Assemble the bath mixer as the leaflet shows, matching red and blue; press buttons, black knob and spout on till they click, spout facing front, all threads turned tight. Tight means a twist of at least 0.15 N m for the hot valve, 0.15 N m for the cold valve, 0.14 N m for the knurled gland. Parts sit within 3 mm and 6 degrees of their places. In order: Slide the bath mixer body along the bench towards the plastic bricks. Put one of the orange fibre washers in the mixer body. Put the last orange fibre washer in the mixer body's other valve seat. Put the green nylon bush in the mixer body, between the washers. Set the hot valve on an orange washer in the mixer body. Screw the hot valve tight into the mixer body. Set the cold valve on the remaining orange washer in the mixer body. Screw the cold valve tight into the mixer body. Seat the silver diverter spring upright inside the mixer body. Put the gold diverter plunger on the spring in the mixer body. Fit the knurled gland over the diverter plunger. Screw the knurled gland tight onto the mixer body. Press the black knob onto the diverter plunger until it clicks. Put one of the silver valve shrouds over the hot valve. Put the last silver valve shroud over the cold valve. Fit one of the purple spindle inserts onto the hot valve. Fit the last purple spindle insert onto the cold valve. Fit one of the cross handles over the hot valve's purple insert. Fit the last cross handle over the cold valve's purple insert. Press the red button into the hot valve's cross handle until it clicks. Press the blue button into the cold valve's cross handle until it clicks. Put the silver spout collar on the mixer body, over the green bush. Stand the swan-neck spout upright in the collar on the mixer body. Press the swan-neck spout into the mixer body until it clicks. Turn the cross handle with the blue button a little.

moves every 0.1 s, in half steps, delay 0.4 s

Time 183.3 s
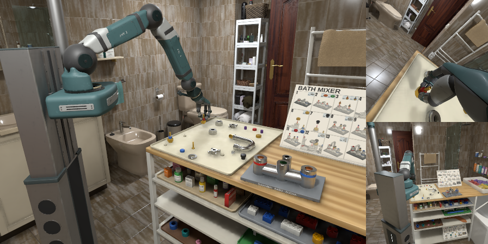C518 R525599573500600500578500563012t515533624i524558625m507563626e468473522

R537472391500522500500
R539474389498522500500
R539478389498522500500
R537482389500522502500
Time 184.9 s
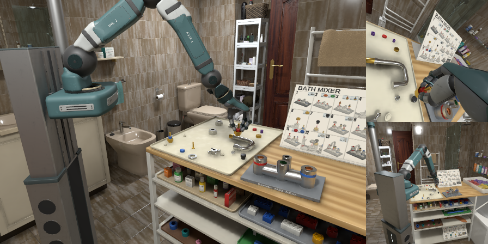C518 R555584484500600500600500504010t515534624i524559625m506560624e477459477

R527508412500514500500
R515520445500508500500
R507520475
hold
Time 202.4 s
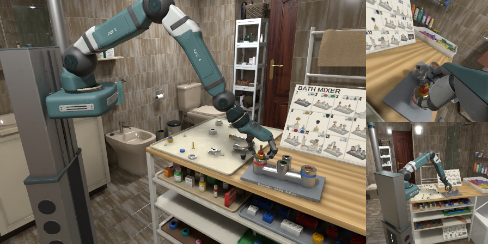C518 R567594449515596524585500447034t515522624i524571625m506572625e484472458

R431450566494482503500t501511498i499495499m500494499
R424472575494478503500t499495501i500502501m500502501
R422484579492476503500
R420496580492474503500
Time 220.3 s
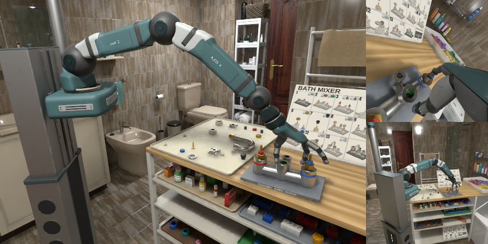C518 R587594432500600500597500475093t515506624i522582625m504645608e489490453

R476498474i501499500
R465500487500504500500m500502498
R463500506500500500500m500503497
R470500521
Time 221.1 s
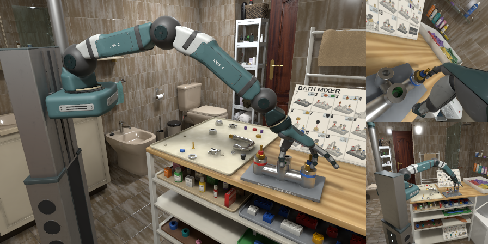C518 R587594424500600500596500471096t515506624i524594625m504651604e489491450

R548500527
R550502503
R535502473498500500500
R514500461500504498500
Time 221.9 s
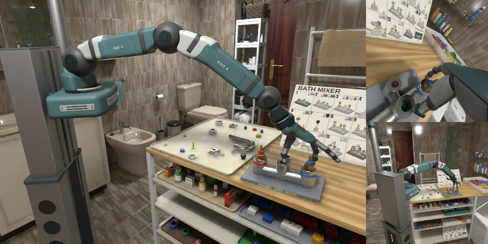C518 R593594430499600500597501475096t515506625i524592625m504653602e491496453

R464500519
R475500532500496500500i501499500
R492500539500494500500
R512500543500492500500i502499500
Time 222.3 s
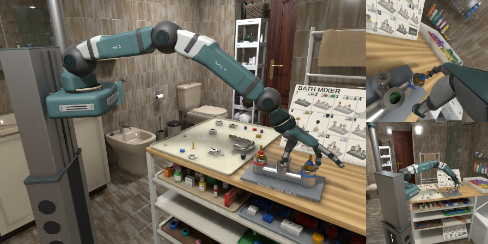C518 R589594424500600500596500471096t515506625i524593625m504653602e489494450

R532502543500492502500i503502500
R545504529500494502500
R548504503
R541504476500502500500
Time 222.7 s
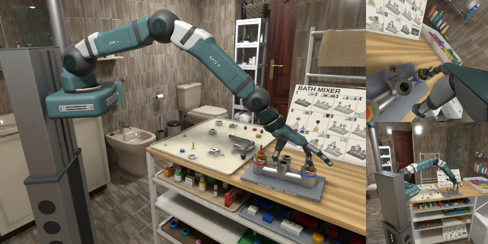C518 R584594427501600500596499472096t515506625i520591625m504653602e488487451

R522500462500504500500
R502498460500506500500
R483498466500506498500
R467500473500506500500
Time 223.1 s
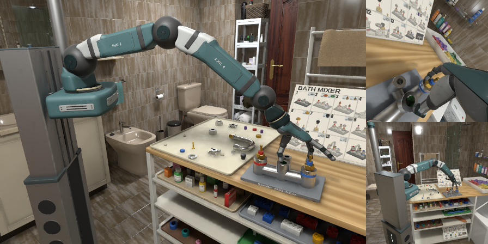C518 R591594432500600500597500476096t515506625i523591625m504653602e490493454

R457500490
R455500510500500500500
R467500531500496500500
R484500543500494500500i501499500
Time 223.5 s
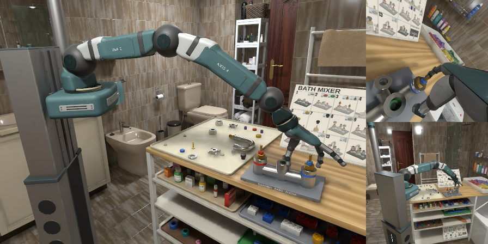C518 R592594425500600500596500472096t515506625i523593625m504653602e490497450

R505500549500492500500
R527500549500492502500i503502500
R547502531500492502500
R556502507i500504500
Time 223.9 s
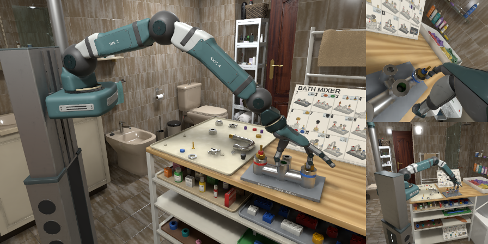C518 R584594425500600500596500471096t515506625i521594624m504653602e488488450

R552500481500500500500
R540498462500504498500
R513500447500508498500
R488500443500510498500
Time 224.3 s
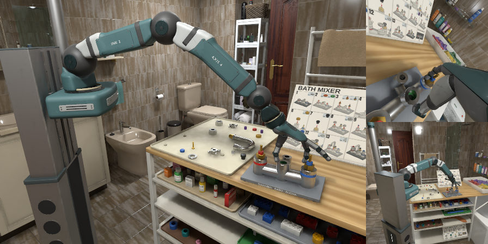C518 R588594433500600500597500476096t515506625i523592625m504653602e489490454

R460500456500508500500
R440500476500506500500
R435498510500502500500
R442498534500498500500
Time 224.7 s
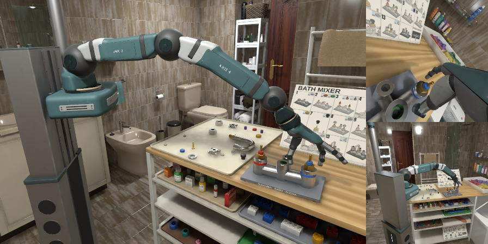C518 R596594427500600500596500474096t515506625i523593625m504653602e491501451

R469500553500492500500
R496502562500490502500
R529502555500490502500
R552500539500492502500
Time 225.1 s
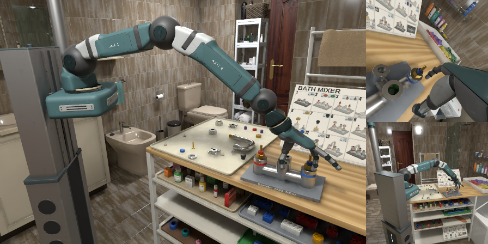C518 R585594422500600500595500470096t515506625i523593625m504653602e488490449

R565500512500496500500
R564500484
R538500460500506500500
R513500449500508498500
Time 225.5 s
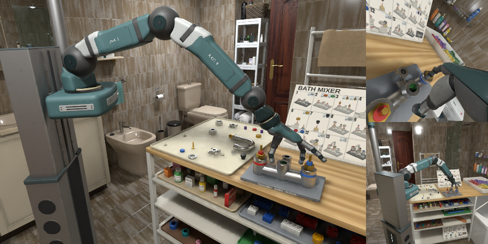C518 R584594433500600500597500475096t515506625i523593625m504653602e488486453

R500498462500506498500
hold
hold
hold
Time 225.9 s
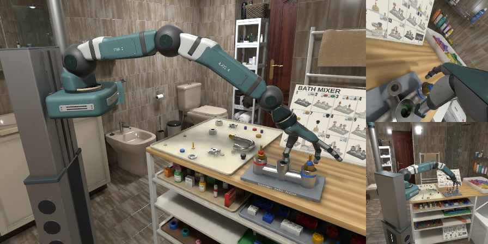C518 R595594431499600500597501476096t515506625i523593625m504653602e491499453

R508500501t500498500i501497501m501478517
R518502504500498500500m502441524
R520502506m502445519
R516500506
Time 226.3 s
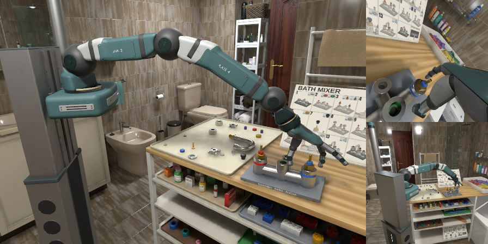C518 R595594426500600500596500473096t515506625i523593625m504653602e491500451

R508498503m500489500
R502500502m500495500
Rt500497500i500501500m500499500
Rt500502500i500498500m500498500
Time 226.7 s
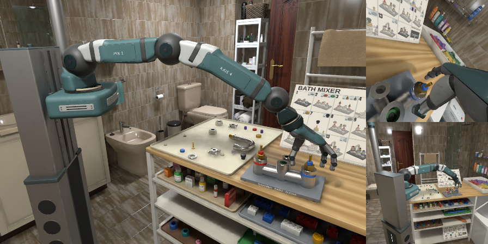C518 R598594427499600500597500474078t515504625i524590626m506604626e491505452

R500500500498498500500t500503500i500496500m500495500
R502500500494490501500t500503500
R502502502488482503500t500503500i500496500m500495500
R502504504484478502500t500503500i500496500m500495500
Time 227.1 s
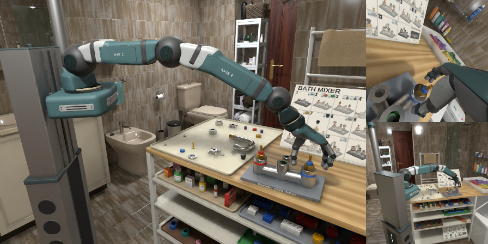C518 R599594427500600500597500474073t515503625i524590626m506592625e492506452

R502502504484478502500t500503500i500496500m500495500
R502502504484478502500t500503500i500496500m500495500
R502502502486480501500t500503500i500495500m500495500
R500502502486482501500t500503500m500495500
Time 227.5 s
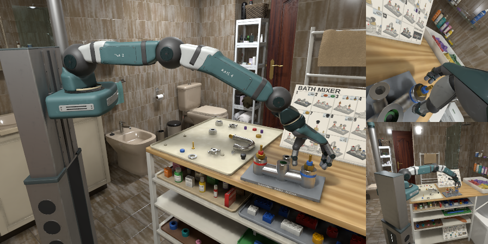C518 R599594427499600495598500481066t515506625i524586626m506588625e492507452

R500500502488484499500t500504500i500495500m500495500
R500498502488486499500t500504500i500495500m500495500
R498500502490488499500t500504500i500494500m500495500
R500500502492490499500t500504500i500494500m500495500
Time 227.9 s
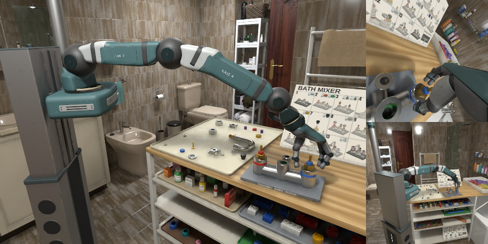C518 R599595428499599484600500496057t515509625i524581626m506582626e492507453

R500500502494492499500t500504500i500494500m500495500
R500500502496494500500t500505500i500494500m500495500
R500500502496496500500t500505500i500494500m500495500
R500500500t500505500i500494500m500495500
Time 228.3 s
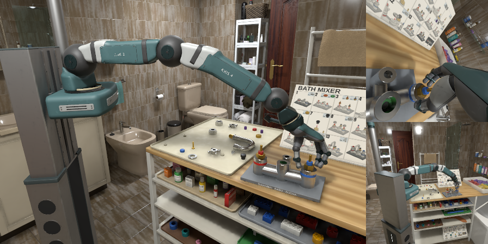C518 R599595428502597476600500507046t515514625i524575626m506575626e492505454

Rt500505500i500494500m500495500
Rt500506500i500498500m500495500
Rt500506500i500499499m500494500
Rt500506500m500499500
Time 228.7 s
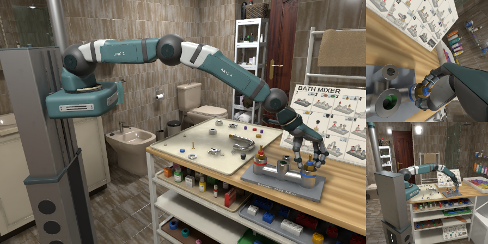C518 R599595428503596472599500512034t515519625i524567626m506569626e492505454

R498500500502502500500t500502499i500497499m500498499
R498500498508510501500t501516495i498490497m500491496
R500500498514518501500t503531488i497482494m499483492
R500500496518522502500t505541481i496476491m499477489
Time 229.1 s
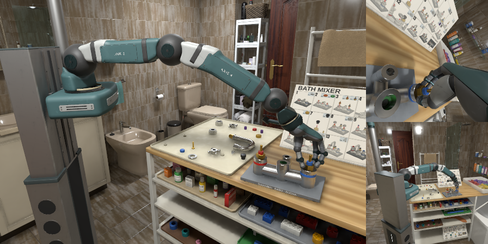C518 R600595428504596472599500512025t515525625i524565626m506564626e492505454

R500500496518522502500t506540481i497479492
R500498496516522500500t507540481
R498500498516524500500m496479489
R498500500518524498500t508541480
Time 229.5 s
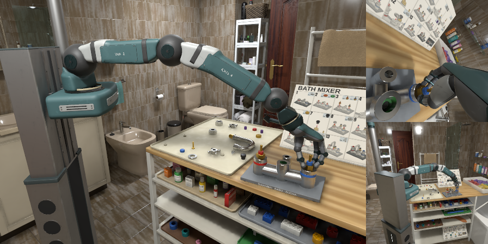C518 R599595428502597477600500505020t514528624i524562625m506563625e492506454

R498500498516524498500
R500498496516524498500t509534486i495482493m504487494
R500498498516524498500t508532487m505489495
R500500498517524496500t508536484i495479492m504487494
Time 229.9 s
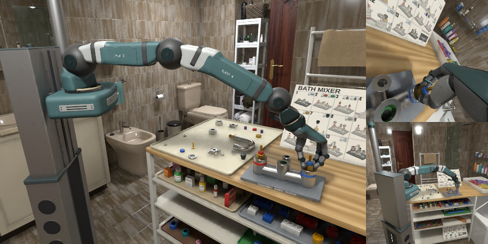C518 R599595427499599489599500489018t513528624i526561625m507562625e492508453

R500500500517524494500t508539481i496477490m501483492
R500500500515524493500i496477490
R500500500517522494500
R500500502517522494500t510539481
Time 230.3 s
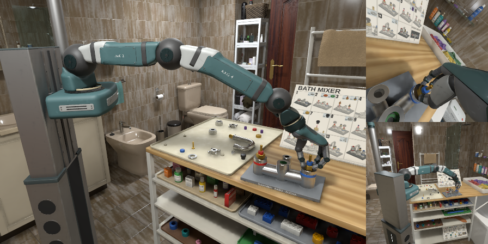C518 R599595427500600501596500472017t513529624i525562626m504560624e492508452

R498500500517524492500
R498500500517524490500
R498500502515522489500t512539480i492478489
R500500502511514495500
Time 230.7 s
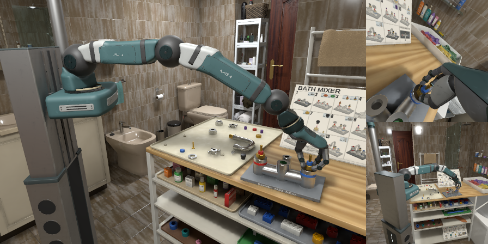C518 R599595427506599512590500457015t511530623i527561625m503560624e491506451

hold
R500502502502502500500
hold
hold
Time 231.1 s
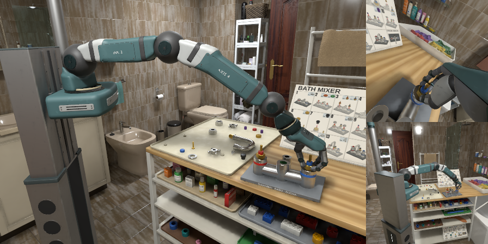C518 R599595427515597521582499443015t510530623i525562626m502560624e491502450

Rt509530488i503479492m503487493
Rt503511497i501493498m501496498
Rt500499500i499501500m499501500
Rt499497500i496504500m499503500
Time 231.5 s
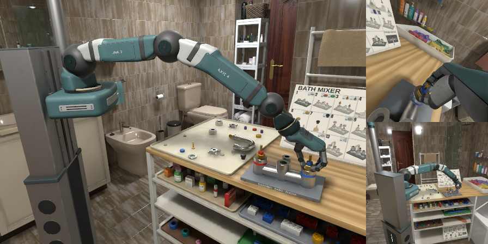C518 R599595427516596522581499442017t511529623i517564625m502559624e491502450

Rt500495500i498505500m499505501
Rt502490500i501510500m500512501
Rt503492500i503510499m502514501
Rt503496500i505504499m505515501
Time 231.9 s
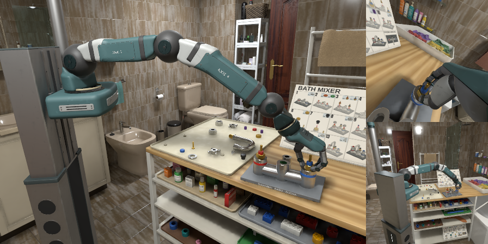C518 R599595427516596522581500441020t511528624i519566626m502560624e491502450

Rt502500501i504498500m505508501
Rm503500501
Ri502498500m501496500
Rt501501500
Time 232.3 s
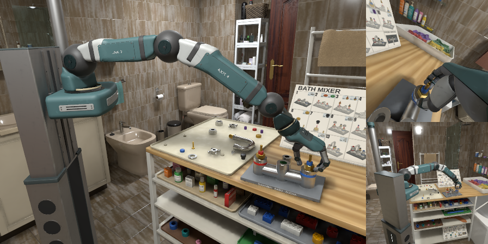C518 R599595427516596522581500441040t513519624i519576625m502572625e491502451

hold
R500496500
R500476500
R500456500
